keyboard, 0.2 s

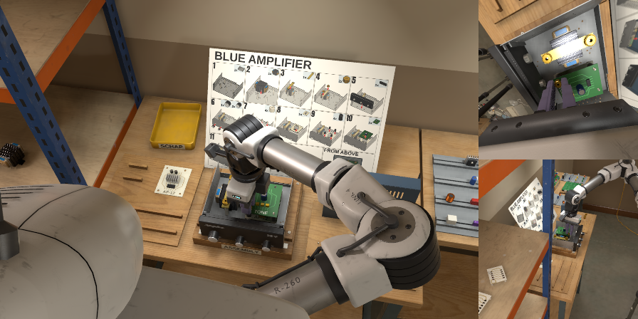R -19 875 589, 0 100 0, 36 0 93, 14. Base. Camera 961, -3 77 63, 100 4 0

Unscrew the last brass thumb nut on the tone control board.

> q24 x7
